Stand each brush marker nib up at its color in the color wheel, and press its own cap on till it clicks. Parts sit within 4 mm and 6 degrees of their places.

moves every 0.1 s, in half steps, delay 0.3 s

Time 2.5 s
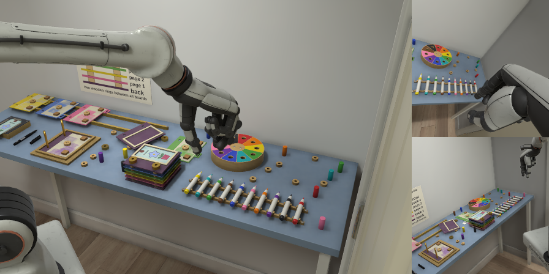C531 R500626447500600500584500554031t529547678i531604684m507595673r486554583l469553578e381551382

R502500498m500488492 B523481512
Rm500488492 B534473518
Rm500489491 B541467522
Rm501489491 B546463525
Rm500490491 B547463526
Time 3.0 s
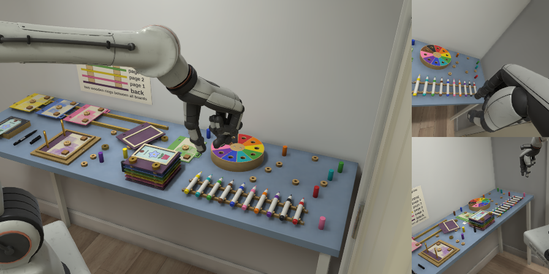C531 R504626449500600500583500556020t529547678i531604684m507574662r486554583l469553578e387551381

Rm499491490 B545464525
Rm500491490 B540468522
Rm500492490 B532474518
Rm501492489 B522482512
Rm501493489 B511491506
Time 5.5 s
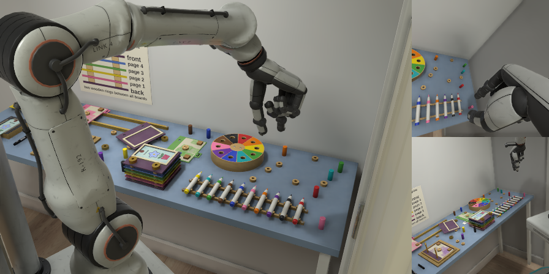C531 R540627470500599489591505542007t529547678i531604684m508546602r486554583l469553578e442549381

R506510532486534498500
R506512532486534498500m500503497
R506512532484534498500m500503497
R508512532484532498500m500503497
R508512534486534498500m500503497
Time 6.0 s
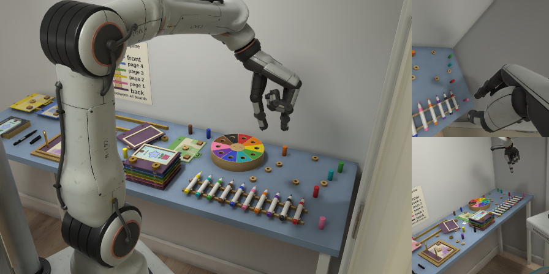C531 R542629479496597478599506509009t529547678i531604684m508551597r486554583l469553578e455548397

R508514534486534498500m500503497
R510516534486532500500m500503497
R508518534486532500500
R508516528488526500500
R504514518492516500500
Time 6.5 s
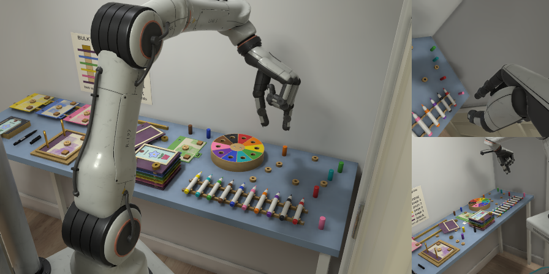C531 R544633488490594467597502477012t529547678i531604684m508556592r486554583l469553578e466554419

R502508506496508502500
R500502500
R500498498500500500500
hold
hold
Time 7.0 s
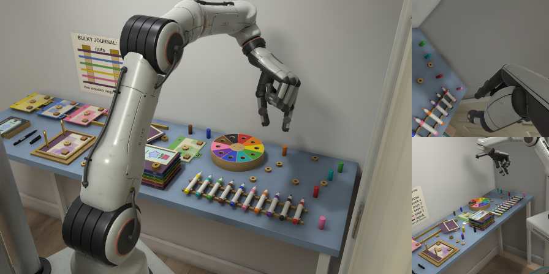C531 R545636494484591463592500460012t529547677i531604684m508557590r486554583l469553578e474563435

R502502496
R500510496e500512500
R500522496e500526500
R500534496e500538500
R500542496e500542500
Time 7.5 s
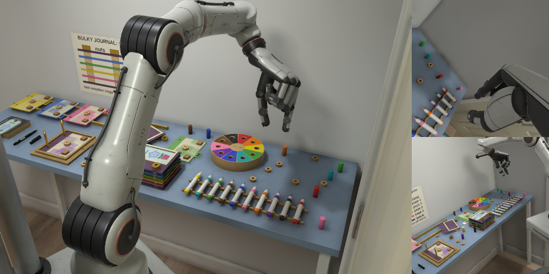C531 R545637494484591462592500460012t529547677i531604684m508557590r486554583l469553578e474564435

R500550498e500544502
R500548498e500542502
R498542498e500540500
R498538496e500540500
R500538498e500542500
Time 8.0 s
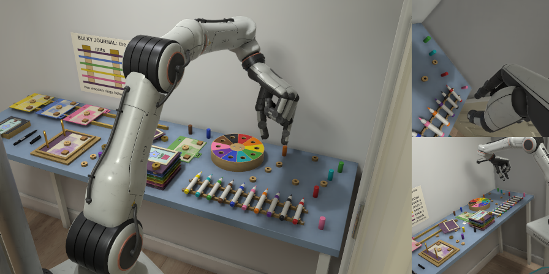C531 R545648494484591462592500460012t529547677i531604684m508557590r486554583l469553578e474573435

R500540498e500542500
R500540498e500542500
R500540496e500542500
R500538496e500542500
R500540498e500542500
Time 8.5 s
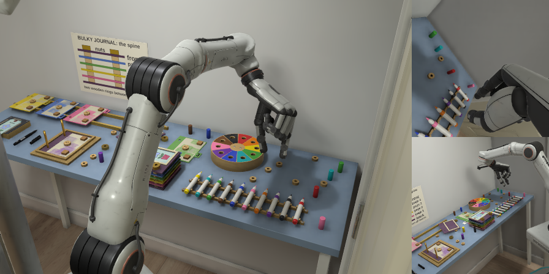C531 R545660494484591462592500460012t529547677i531604684m508557590r486554583l469553578e474584436

R500536498e500542500
R500538498e500542500
R500540498e500542500
R498542498e500542500
R498540496e500542500
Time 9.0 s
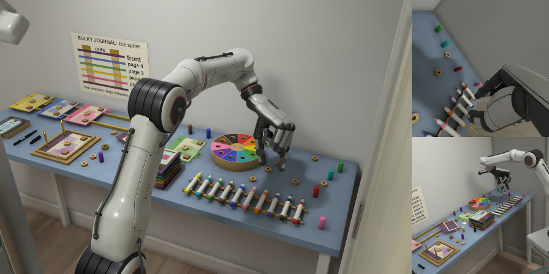C531 R545671494484591462592500460012t529547677i531604684m508557590r486554583l469553578e474595435

R500538496e500542500
R500534498e500542500
R500526498e500542500
R500516498e500526500
Re500510500
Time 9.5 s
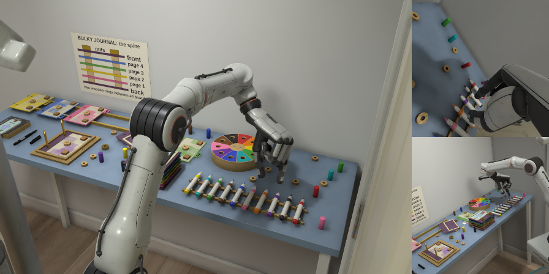C531 R545682494484591462592500460012t529547677i531604684m508557590r486554583l469553578e474607435

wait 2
Ri499507500
Ri500499500
hold
Ri501495500
hold
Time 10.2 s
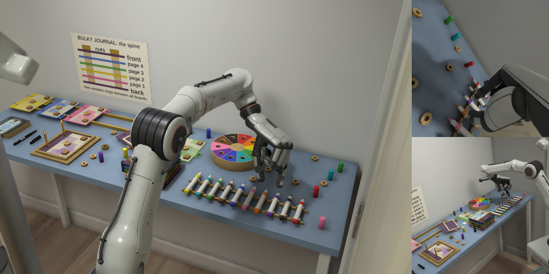C531 R545685494484591463592500460013t529547677i531605684m508557590r486554583l469553578e474612435

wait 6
R500496496
hold
R498498496
hold
hold
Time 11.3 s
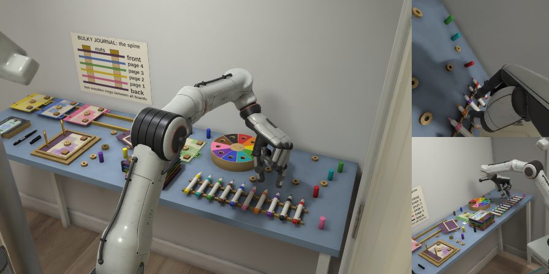C531 R545685494484591462592500460012t529547678i531603684m508557590r486554583l469553578e474612435

Ri499507500
Ri500499500
Ri500499500
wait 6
Ri500507500
Ri500496500
hold
Ri500496500
hold
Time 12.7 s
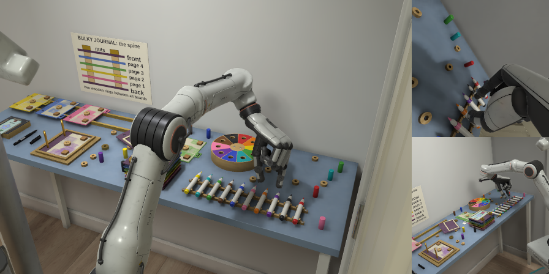C531 R545685493484591462592500460013t529547678i531604684m508557590r486554583l469553578e474612435

Ri500501500
Ri500499500
Ri500497499
hold
Ri500497499
Ri499492498
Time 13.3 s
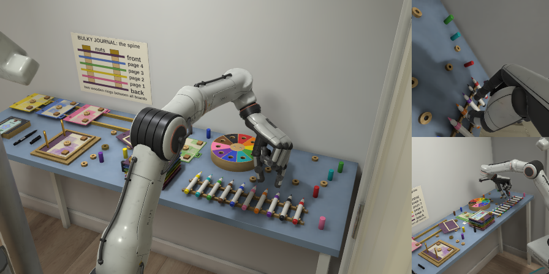C531 R545685493484591462592500460010t529547678i531599684m508557590r486554583l469553578e474612435

Ri499491498
Ri499507500
Ri500494498
Ri500492498
Ri500487497
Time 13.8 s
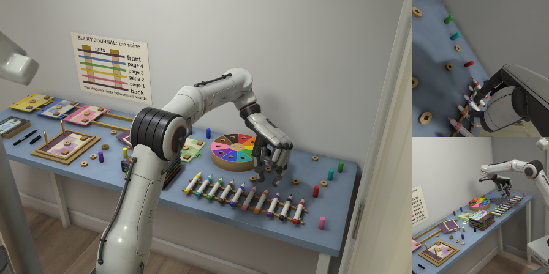C531 R545685493484591462592500460005t529547678i530589681m508557590r486554583l469553578e474612435

hold
Ri500498499
hold
hold
hold
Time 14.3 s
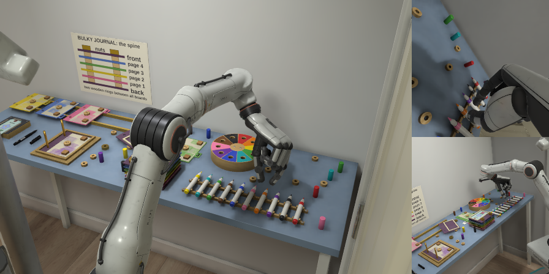C531 R545685493484591462592500460000t529547677i530581678m508557590r486554583l469553578e474612435

hold
R500506498
R500514498
R500528498
R500538498
R500540498
R498534498
R498522500
R500514498
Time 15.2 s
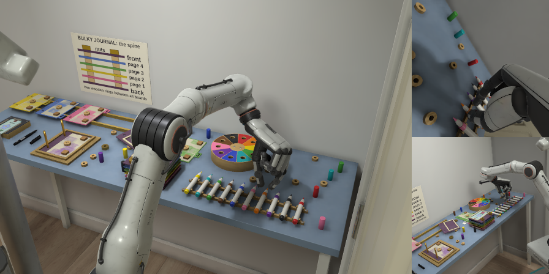C531 R545691493484591462592500460000t529547677i530581678m508557590r486554583l469553578e475613436

R500506498
hold
hold
hold
Rt499505499i500495498
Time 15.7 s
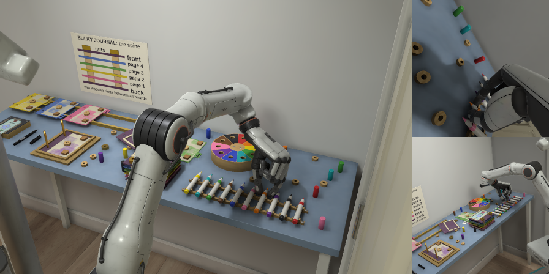C531 R545697494484591462592500460000t529547677i530581678m508557590r486554583l469553578e475614437

hold
Rt499505500i500495498
Rt500504500i500495498
Rt501504500
Rt502506499
Rt502508498
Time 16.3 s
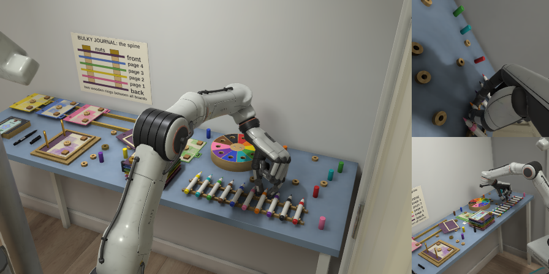C531 R544697494484591462592500460000t528550678i530578677m508557590r486554583l469553578e475614437

Rt502509498
Rt502509498
hold
hold
R500486498
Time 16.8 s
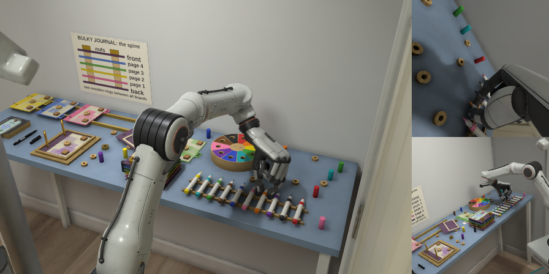C531 R544697494484591462592500460000t530551678i531579677m508557590r486554583l469553578e475614437

R500470498502500500500
R498450502510504494500
R496436506516506486500
R494434518522506482500
R492442530526508480500
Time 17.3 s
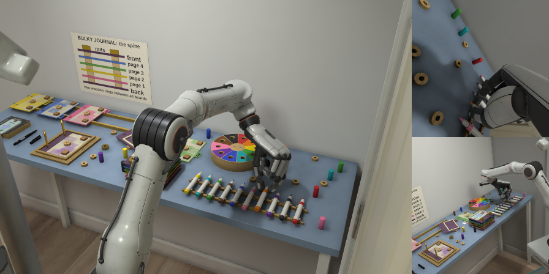C531 R545693494484592464592500460000t530552678i531579677m508557590r486554583l469553578e475613436

R492454538528510478500
R492460540528510478500
R490466540528508478500
R490472540528508478500
R490476540528508478500
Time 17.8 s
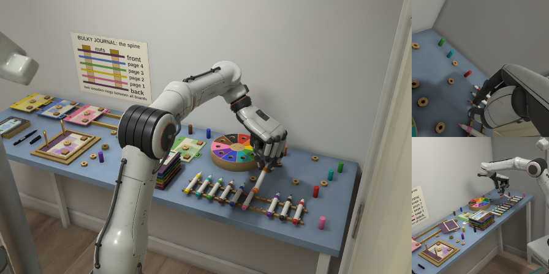C531 R544679503500599486587493452000t530552678i531579677m508557590r486554583l469553578e469608430

R490480538528508480500
R490482538528508480500
R490482540528510478500
R490484540528510478500
R492484540528508478500
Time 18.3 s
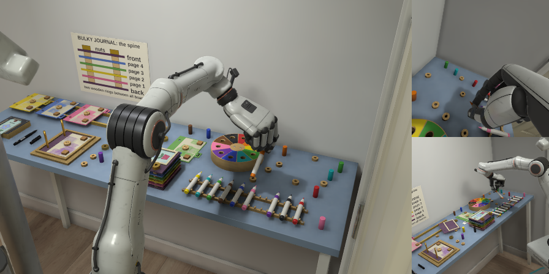C531 R542672516520597511581489443000t530552678i531579677m508557590r486554583l469553578e464605427

R492486540528508478500
R490486540528508478500
R490486542530508478500
R490486544528508478500
R492486546528508478500
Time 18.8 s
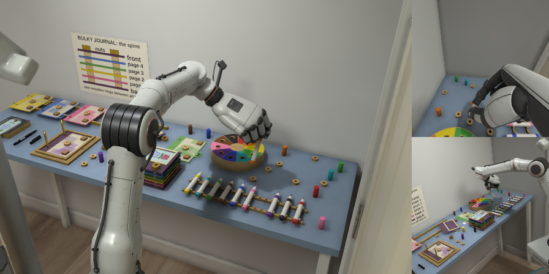C531 R541668528542585532573489433000t530552678i531579677m508557590r486554583l469553578e461605427

R492486548528508478500
R492488552528510478500
R490494556528510478500
R492506560528508478500
R492516558526506480500
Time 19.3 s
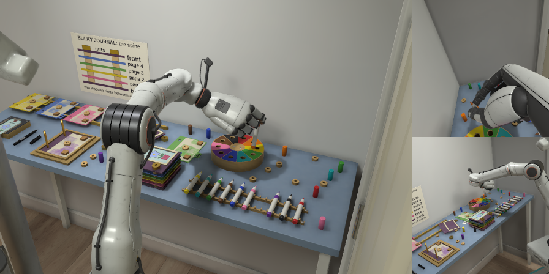C531 R540663542561564547566493425000t530552678i531579677m508557590r486554583l469553578e459608433

R494524538518504486500
R496526514512502492500
R500516500506500496500
hold
hold
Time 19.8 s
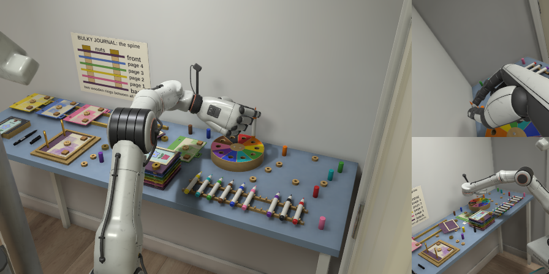C531 R538666556573543553559499420000t530552678i531579677m508557590r486554583l469553578e458617447

hold
hold
R500502498
R500508498502500500500
R498510498
R498510498
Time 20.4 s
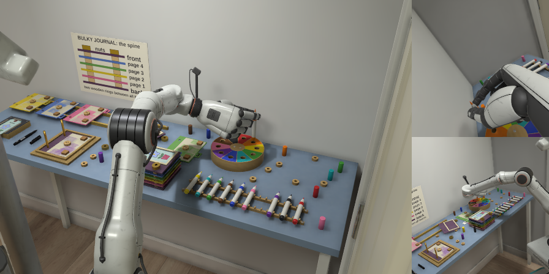C531 R539667557573541554559499420000t530552678i531579677m508557590r486554583l469553578e458618448

R500508498
R500510496
R500510496
R500510498
R500508498
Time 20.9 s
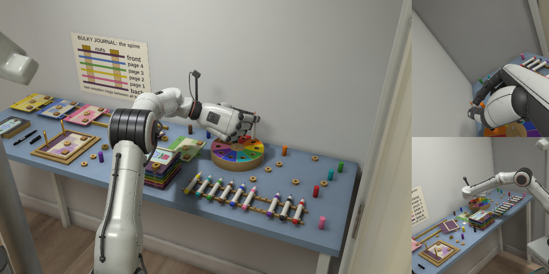C531 R538670557574541554559500420000t530552678i531579677m508557590r486554583l469553578e458619449

R500508498
R500510498
R500510498
R500508496
R500508496
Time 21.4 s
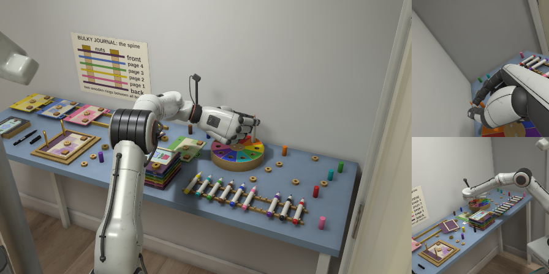C531 R538673557574541554559500420000t530552678i531579677m508557590r486554583l469553578e458619450

R500508496
R500508498
R498508498
R498510498
R500510496
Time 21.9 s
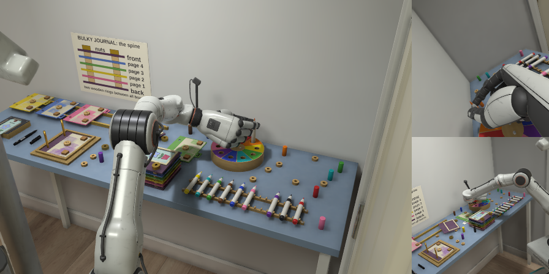C531 R539677557574541554560500420000t530552678i531579677m508557590r486554583l469553578e458620450

R500506496
hold
R500500498500500502500
hold
hold
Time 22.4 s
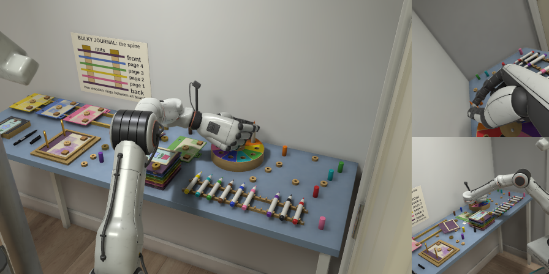C531 R538679557574540554559500420000t531552678i531579677m508557590r486554583l469553578e458621451

Rt501497499i500502500
Rt503498499
Rt504498499i499502500
Rt503496500i499502500
Rt499494501i500502500
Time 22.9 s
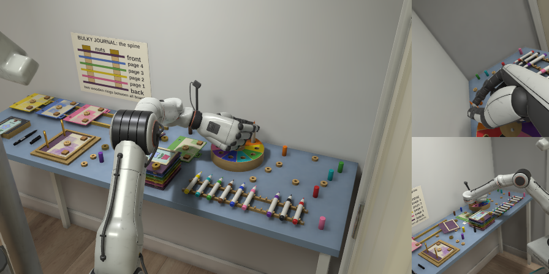C531 R538679557573541554560500420000t531552678i531580677m508557590r486554583l469553578e458621451

Rt497496501i500502500
Rt496499500i500502500
Rt496502499
hold
Rt498501500i500499500
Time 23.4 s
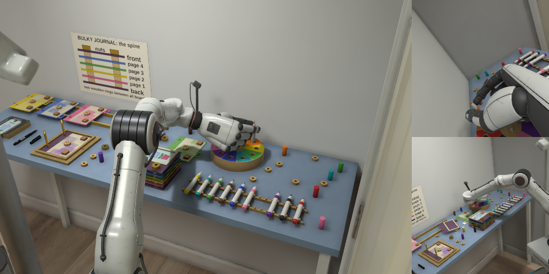C531 R538680557573541554559500420004t533545678i530583677m508557590r486554583l469553578e458621451

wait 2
R500482498
R500466496
R506444484496498506500
R514434468488494512500
R522448450480492518500
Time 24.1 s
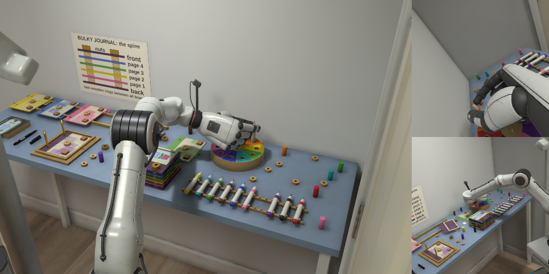C531 R538677557573541554560500420002t529547677i530583677m508557590r486554583l469553578e458620451

R528476438476490522500
R532492436476490522500
R530498438476490522500
R526502444474490524500
R526504446474490524500
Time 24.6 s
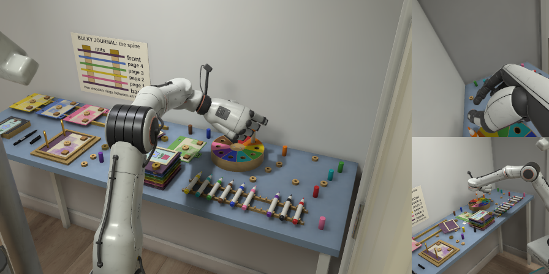C531 R543668545562559551565497424002t529547677i530583677m508557590r486554583l469553578e460611438

R526504448474490522500
R526506450474490522500
R526504452474490524500
R524506454474490524500
R524508454474490522500
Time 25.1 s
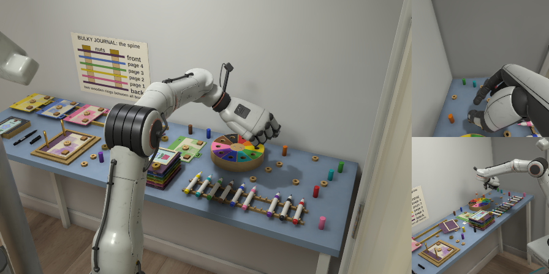C531 R549670531542582539573495432002t529547677i530583677m508557590r486554583l469553578e462606428

R526508454474490522500
R526508454474490524500
R524508454474490524500
R524508454474490522500
R524510454474490522500
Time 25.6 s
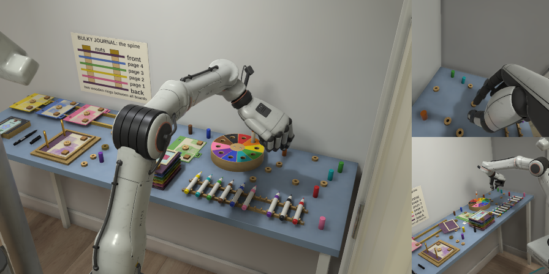C531 R555673518519596521581497441002t529547677i530583677m508557590r486554583l469553578e467606426

R526510454474488522500
R526512454474488522500
R526512450474490522500
R528514450474490522500
R528518446474490522500
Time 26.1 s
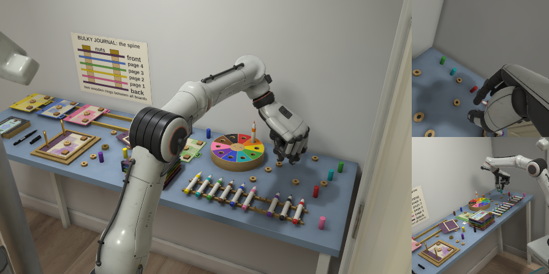C531 R560677505497600498587502450002t529547677i530583677m508557590r486554583l469553578e475610430

R528522444474490524500
R528528442474490522500
R528534446476490520500
R518534462482492514500
R508530480490496508500
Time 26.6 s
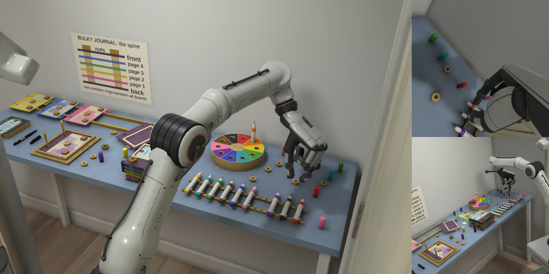C531 R567682490477594474590510457002t529547677i530583677m508557590r486554583l469553578e484616434

R502516494496498502500
hold
hold
R498498498500500500500
hold
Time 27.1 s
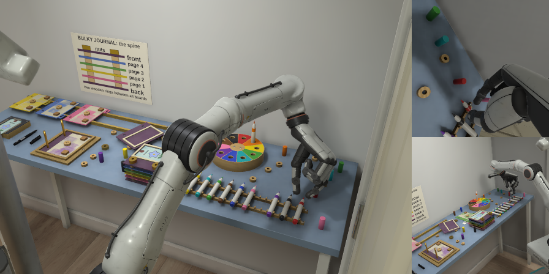C531 R570689482470587462591514460002t529547677i530583677m508557590r486554583l469553578e490621437

hold
R502506498
R502516498
R502528498
R500534498
R500528498500498498500
R500518498
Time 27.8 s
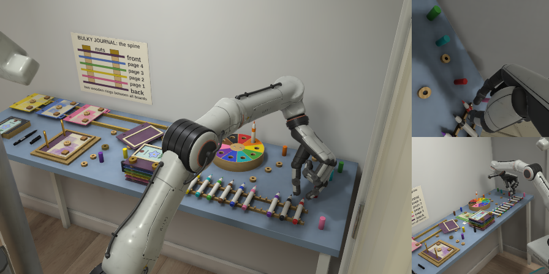C531 R570690482470587462591514460002t529547677i530583677m508557590r486554583l469553578e491621437

hold
hold
R498498498
hold
Rt499505500i500495498
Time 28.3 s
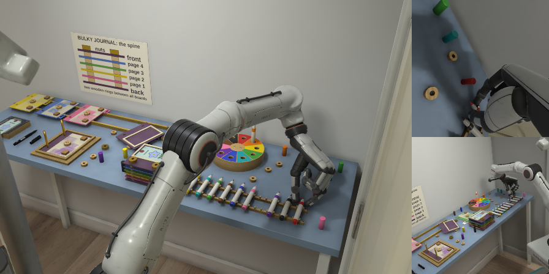C531 R571697482470587461591513461002t529547677i530583677m508557590r486554583l469553578e491621437

hold
Rt500505500i500495498
Rt501507499i500495498
Rt502509498
Rt502509498
Rt502509498
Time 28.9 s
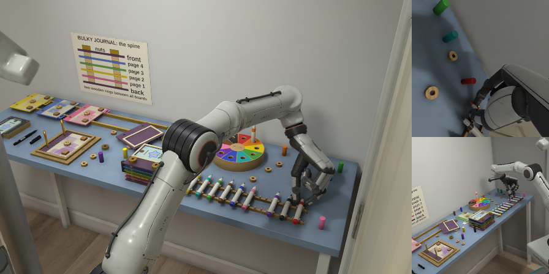C531 R570697482471588462591513461000t528550678i530580676m508557590r486554583l469553578e490621437

hold
Rt502509497
hold
hold
R500486498
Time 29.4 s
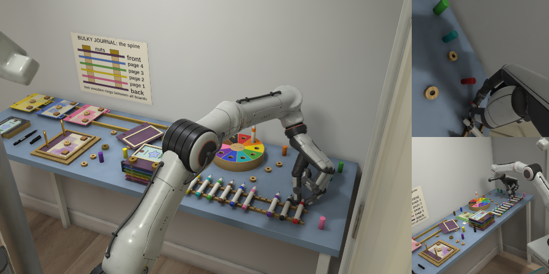C531 R570697482471588462591513461000t529553678i531580676m508557590r486554583l469553578e490621437

R500470500
R496450502506504494500
R488434508512508488500
R472426520518510482500
R460430534520512478500
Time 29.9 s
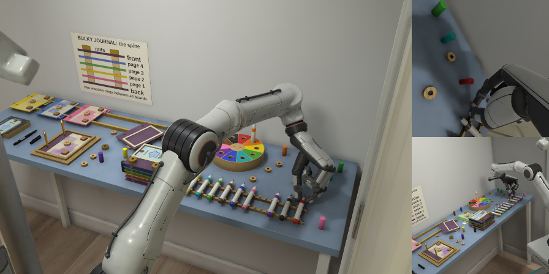C531 R570694482471588462591513461000t530553677i531581676m508557590r486554583l469553578e490621437

R452446544522514476500
R450460546522514476500
R450472546522514476500
R452476546522514476500
R454480546524514476500
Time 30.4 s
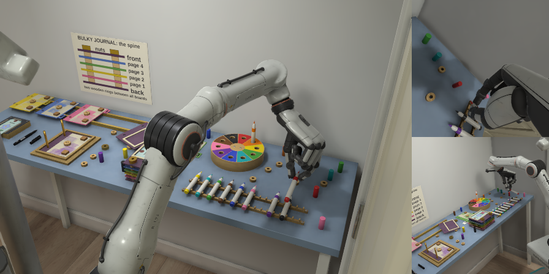C531 R564678491484596479588504453000t530553677i531581676m508557590r486554583l469553578e481613432

R456480546524512476500
R460482548522512476500
R464484548522514478500
R466486548524514478500
R468486548524514476500
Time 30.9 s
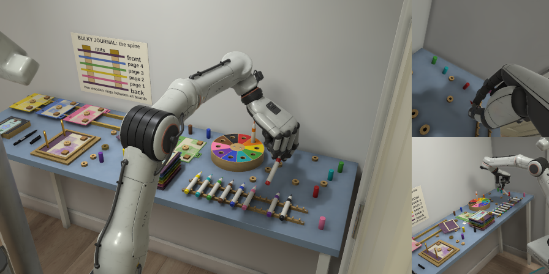C531 R552672505506600501581495442000t530553677i531581676m508557590r486554583l469553578e470607427

R468486552524514476500
R470488552522512476500
R472488552522512476500
R472488554524512476500
R474488556524514476500
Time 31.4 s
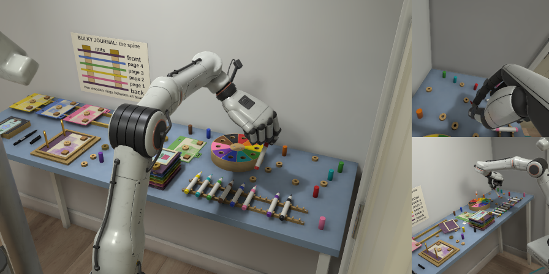C531 R544668520530593519571491430000t530553677i531581676m508557590r486554583l469553578e464607429

R476490558524514476500
R476490562524512476500
R476490566522512476500
R476492570522512476500
R476500576522512474500
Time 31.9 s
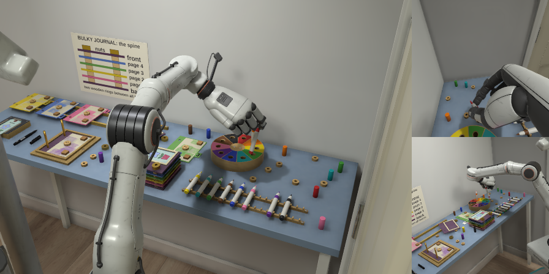C531 R538664537553578532560492420000t530553677i531581676m508557590r486554583l469553578e460611439

R474512578522512474500
R476524572522510478500
R484530548516508484500
R494530520508504490500
R500518504504500496500
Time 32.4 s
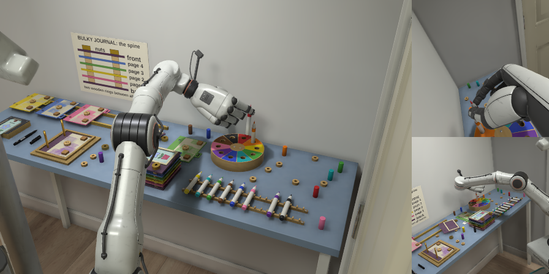C531 R532663557573557537548496412000t530553677i531581676m508557590r486554583l469553578e457627457

hold
hold
hold
hold
R498498498500500502500
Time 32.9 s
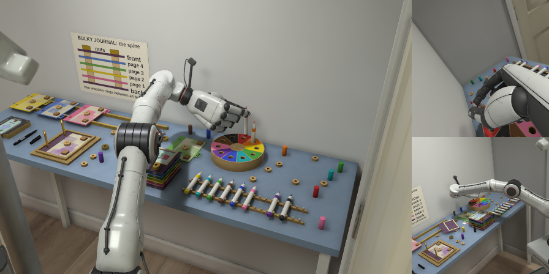C531 R530668564579547538544500410000t530553677i531581676m508557590r486554583l469553578e456636465

R496500498502500504500
R496504498
R498506498502500502500
R498508498
R500508498
